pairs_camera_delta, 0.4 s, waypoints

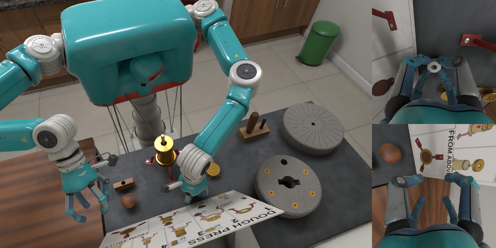R -231 211 591, 26 90 36, -51 44 -74, 58, tips 0 -36 123, 36 0 123, 0 36 123, -36 0 123. L 21 221 766, 0 60 80, -93 -30 22, 22, tips 0 17 122, 17 0 122, 0 -18 122, -18 0 122. Base. Camera 769, 0 -59 -81

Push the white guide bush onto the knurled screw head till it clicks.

R: position x=+0 y=+0 z=+0 grip=-1 thumb thumb_x=+0 thumb_y=+0 thumb_z=+0 index index_x=+0 index_y=+0 index_z=+0 middle middle_x=+0 middle_y=+0 middle_z=+0 ring ring_x=+0 ring_y=+0 ring_z=+0 | L: position x=+0 y=-4 z=-6 grip=-15 thumb thumb_x=+0 thumb_y=-11 thumb_z=-6 index index_x=-17 index_y=+0 index_z=-9 middle middle_x=+0 middle_y=+17 middle_z=-9 ring ring_x=+16 ring_y=+0 ring_z=-9 | base forward=+0 left=+0 turn_left=+0.0
